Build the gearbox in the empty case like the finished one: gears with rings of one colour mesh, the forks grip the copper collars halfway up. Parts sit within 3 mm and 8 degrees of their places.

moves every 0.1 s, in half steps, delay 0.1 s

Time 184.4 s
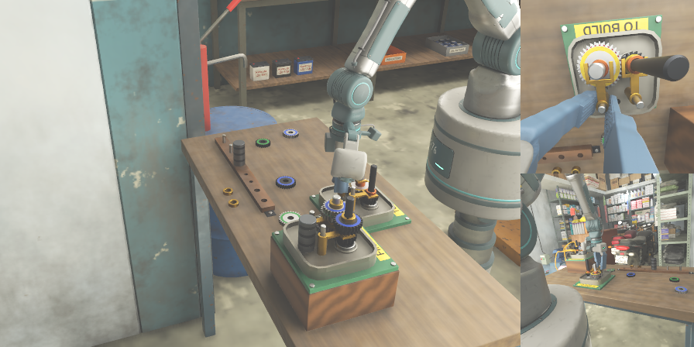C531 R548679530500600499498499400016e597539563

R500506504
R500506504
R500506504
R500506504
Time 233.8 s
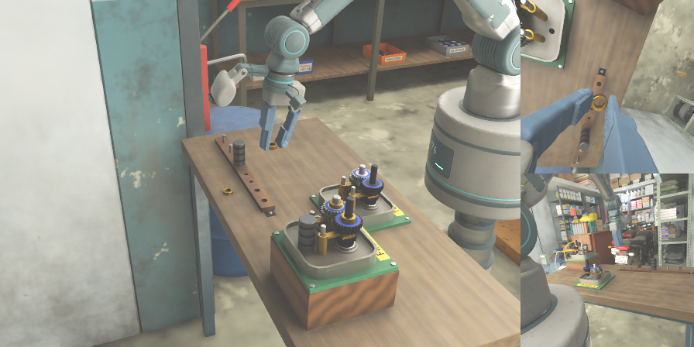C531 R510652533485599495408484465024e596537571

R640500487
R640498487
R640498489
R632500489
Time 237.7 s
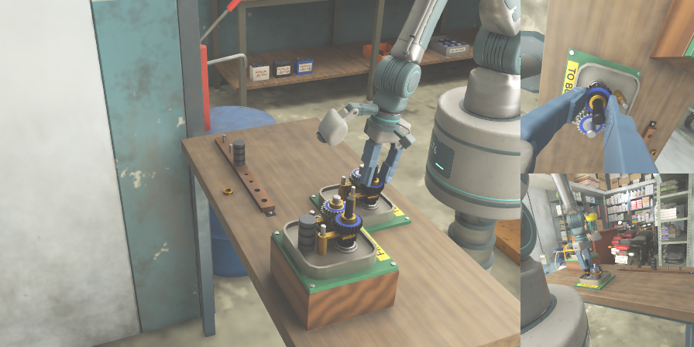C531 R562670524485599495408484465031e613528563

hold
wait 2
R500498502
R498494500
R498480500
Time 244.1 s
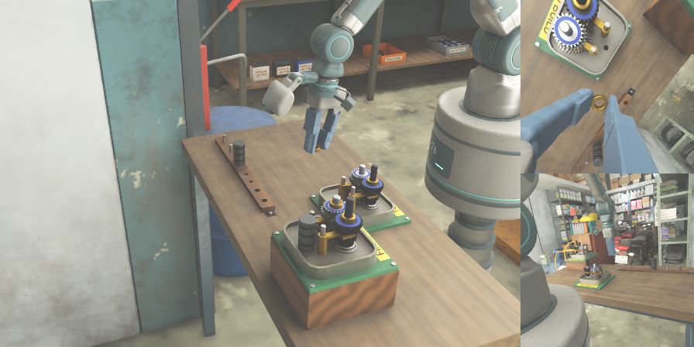C531 R539658541485599492414483452024e608526576

R604504490500528496500
R576508493500518496500
R546510496500508498500
R520506499
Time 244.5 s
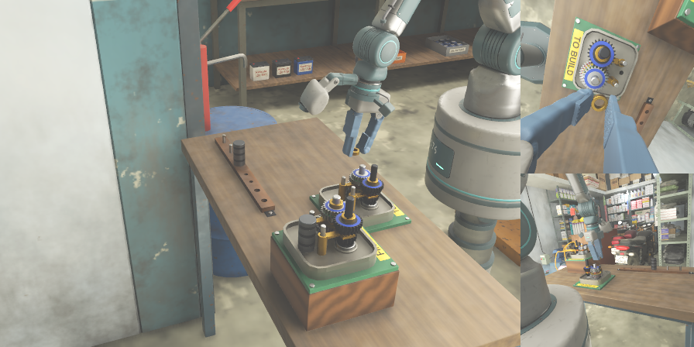C531 R555660540485599495408484465024e616523575

hold
hold
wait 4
R502500498
R504504494
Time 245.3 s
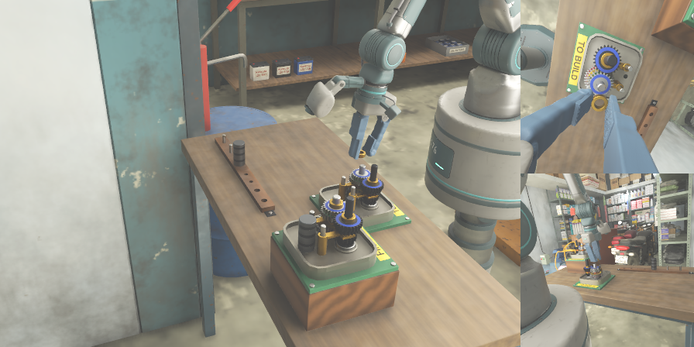C531 R556661540486599495408485465024e616523574

R506510488
R507512484500500502500
R507510486
R508506490
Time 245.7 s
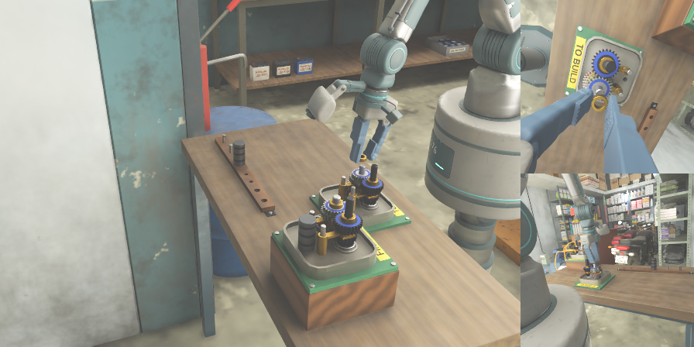C531 R557663537485599495408484465024e615524572

R504506496
R502506500
R500508502
R502510502
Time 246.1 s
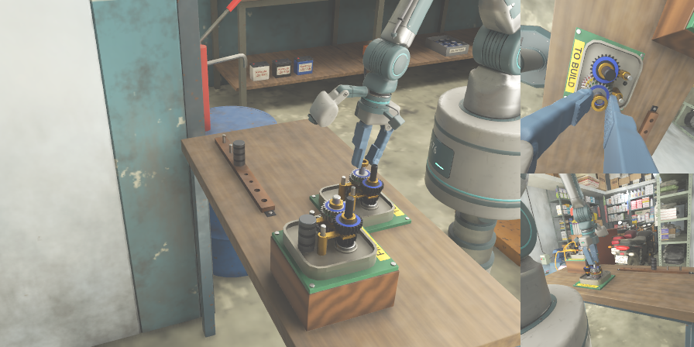C531 R557665536485599495408484465024e614525571

R502512502
R502514502
R502514502
R502514502
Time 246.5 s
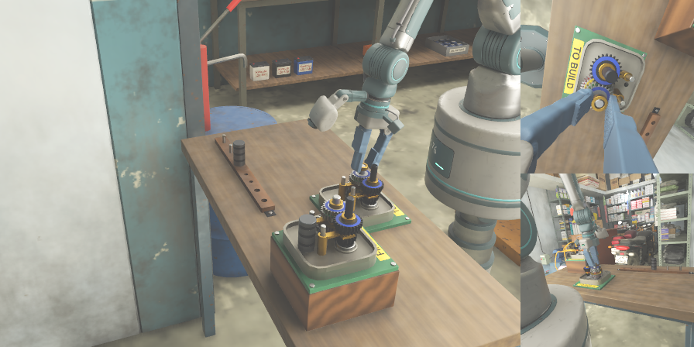C531 R557668535485599495408484465024e612526569

R502510502
R502508502
hold
R502500502500500500510
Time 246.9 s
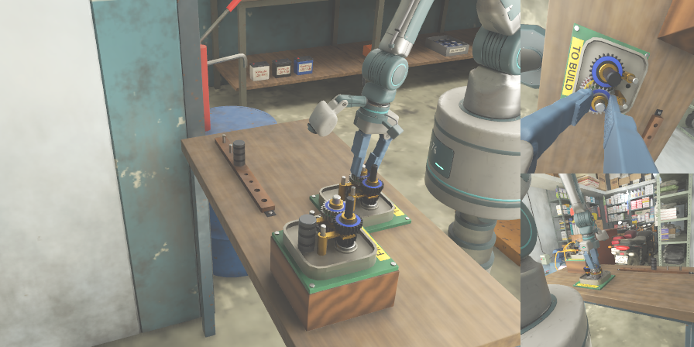C531 R557670535485599495408484465024e611527569

R502500502500500500507
hold
hold
hold
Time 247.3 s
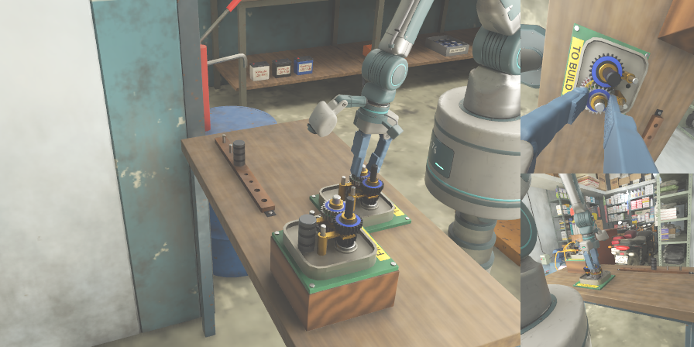C531 R557670535485599495408484464031e611527569

hold
R500498502
R498494502
R498482502
R496468504500500502509
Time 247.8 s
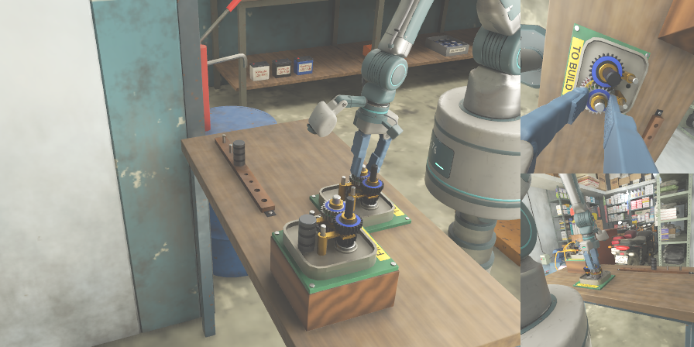C531 R557670535485599495408485464031e611527569

R480450513500494500500
R457444526500486500500
R426460545502468498500
R406482557504450496500
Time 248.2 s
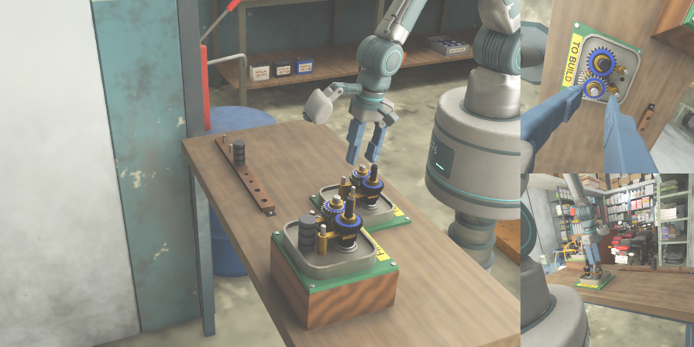C531 R551661538486599494410484458040e612525575

R400496560504440494500
R406498557504436496500
R414496553504434498500
R420496551506434498500
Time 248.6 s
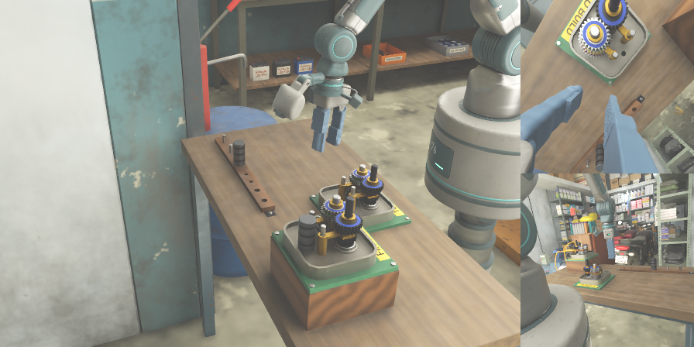C531 R531660549493599492435489425040e599531580

R422498549506436498500
R422500549506436500500
R420498551506436500500
R416498551506436500500
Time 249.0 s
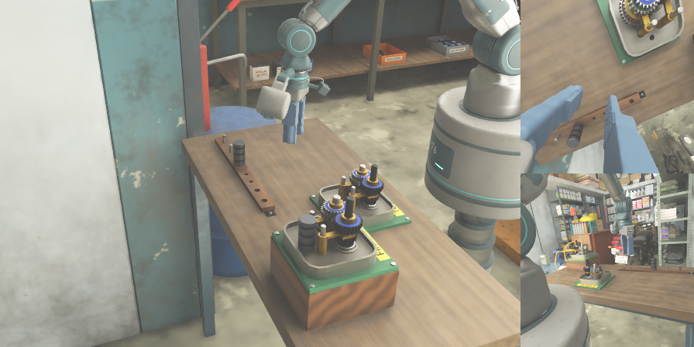C531 R514660559498600494475493403040e588540583

R410498555508436500500
R406502557508438502500
R410514555506446502500
R422530547504456502500
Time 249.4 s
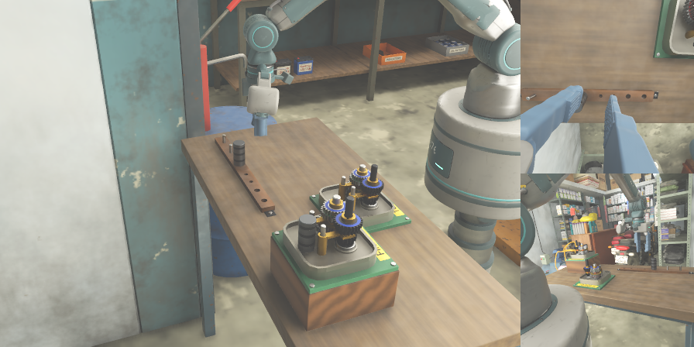C531 R494660570501600498520498402040e576553587

R451538530502474502500
R480534513502490502500
R498518502
hold
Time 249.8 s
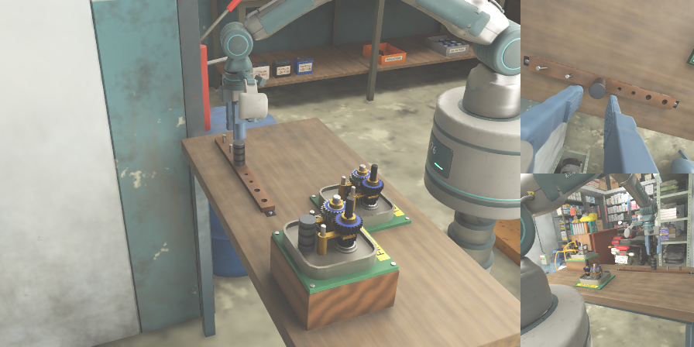C531 R485668575501600500535499406040e570562588

R502498500500500502500
hold
hold
hold
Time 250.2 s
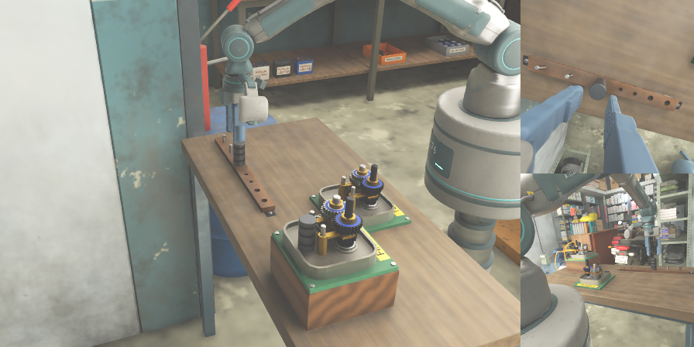C531 R485668575500600500535500406040e570562588

hold
hold
R504496498
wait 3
R500510502
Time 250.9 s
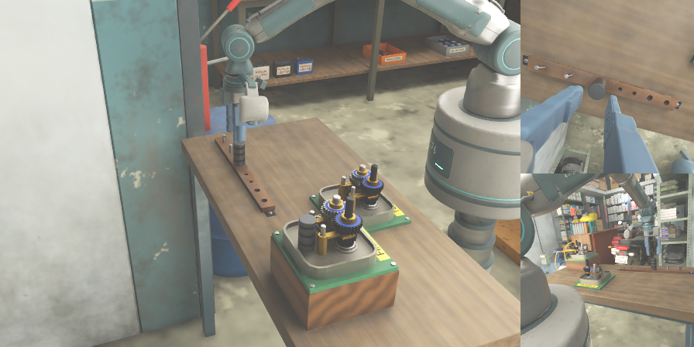C531 R485668574500600500535500406040e571561588

R500522504
R500530504
R500524504
R502522502
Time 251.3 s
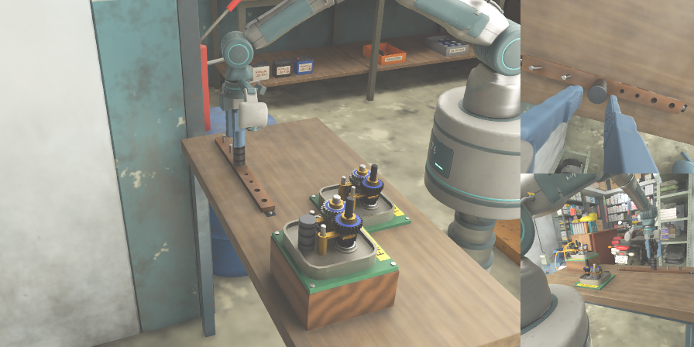C531 R485673575500600500535500406040e569564588

R502522502
R502518502
R500510502
hold
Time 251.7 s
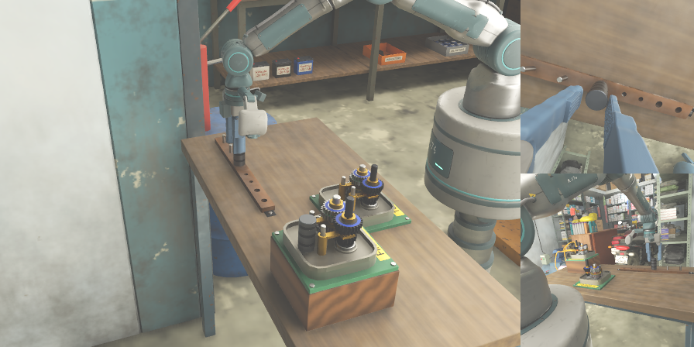C531 R485677575500600500535500406040e568567588

hold
R504496500500500500483
hold
R502498500
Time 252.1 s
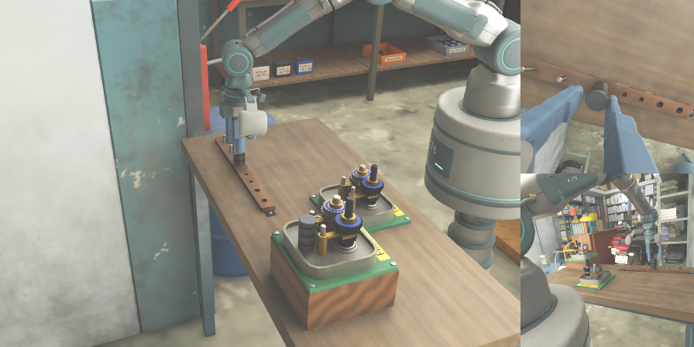C531 R485677575500600500535500406031e568567588

hold
hold
hold
R502486500
R502470500
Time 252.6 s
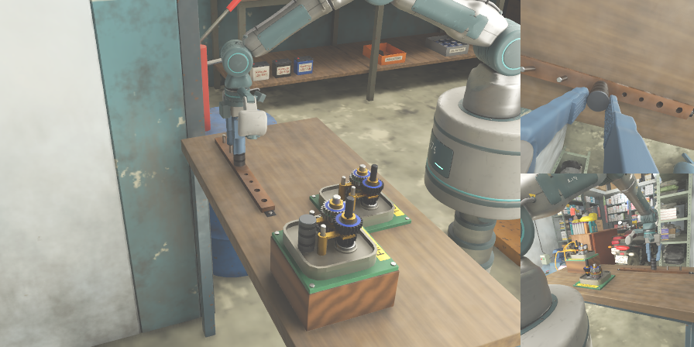C531 R485677575501600500535500406031e568567588

R506446496
R516432489
R539424463
R564430438
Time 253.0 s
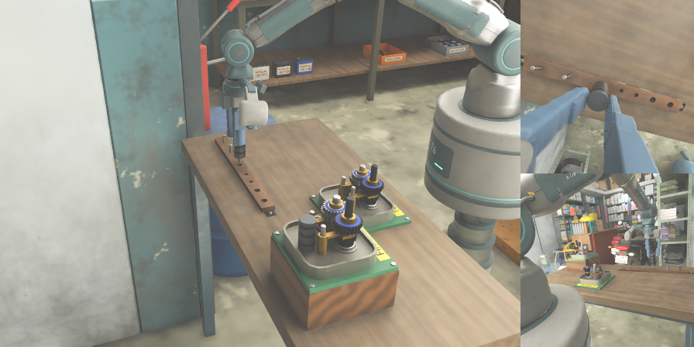C531 R487667574500600499535500406031e573558587

R583448415
R593472407
R595488402
R595494402
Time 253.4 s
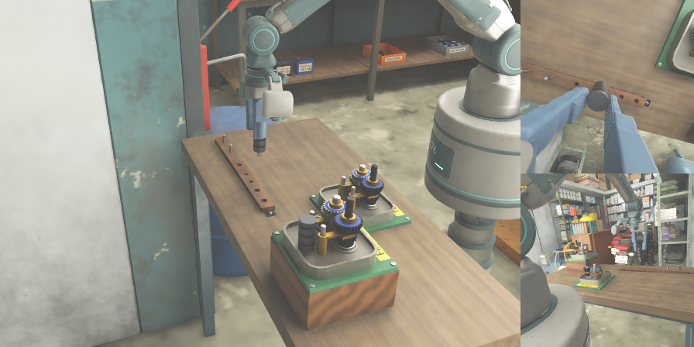C531 R503659557500600500535500406031e585545578

R596496402
R598498402
R596500402
R593502405
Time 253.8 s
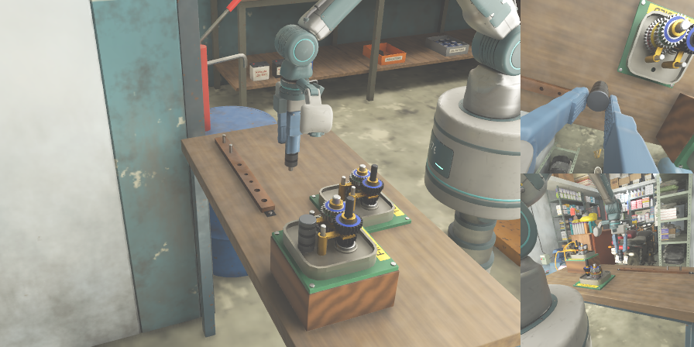C531 R523659537499600500535500406031e595538569

R587512413
R575522425
R550528452
R525526477
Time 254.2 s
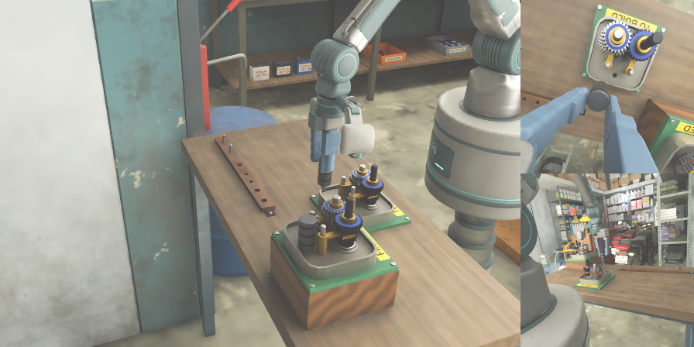C531 R540663521500600500535501406031e601537561

R508514494
R504504500
hold
hold
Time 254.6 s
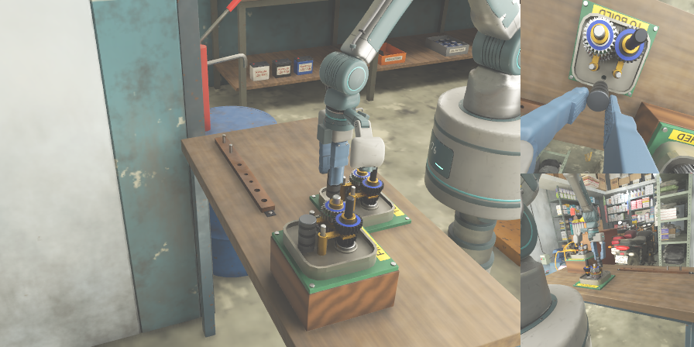C531 R542666519500600500535500406031e600538560

hold
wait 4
R500494504
R500494506
hold
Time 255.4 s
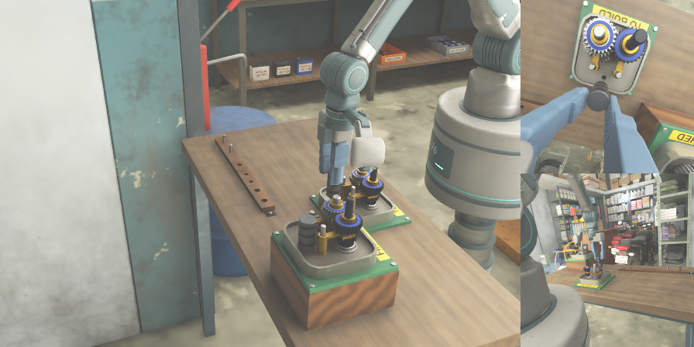C531 R542666519500600500535500406031e600538560

hold
hold
R506498502
R512502506498500500500
R516506507
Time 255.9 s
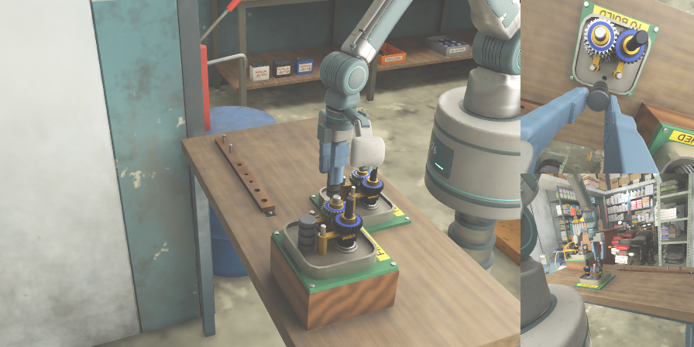C531 R543666519500600499535499406031e601538561

R518506509496500500500
R518504507496500500500
R514502507
R508504506
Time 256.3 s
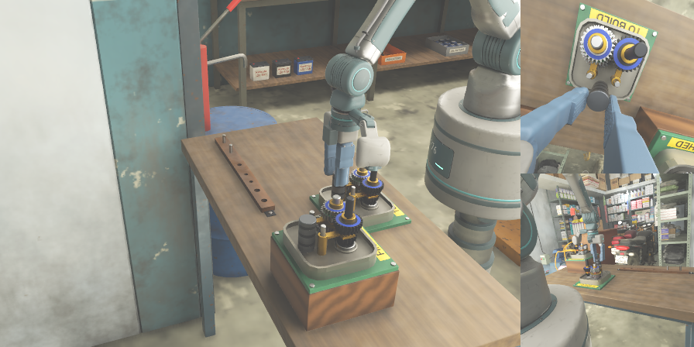C531 R546668521500600497535497406031e602536562

R504506504
R502508502
R502508502
R502512502
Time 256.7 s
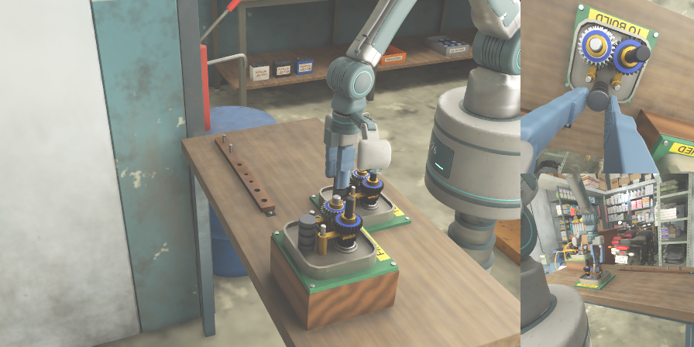C531 R546671521500600497535497406031e601537561

R502516502
R502516504
R500508502
hold
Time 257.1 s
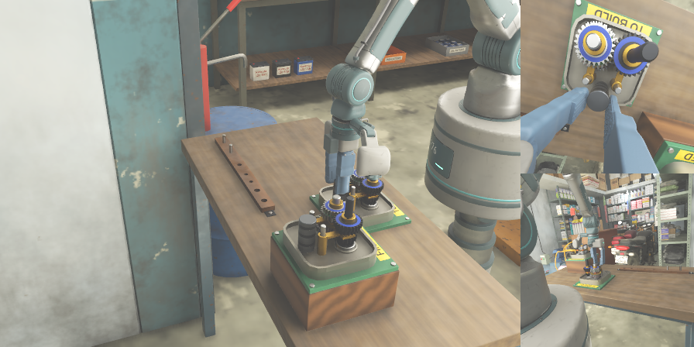C531 R546674521500600497535497406031e599539560

R502498504
hold
hold
R502498502500500502510
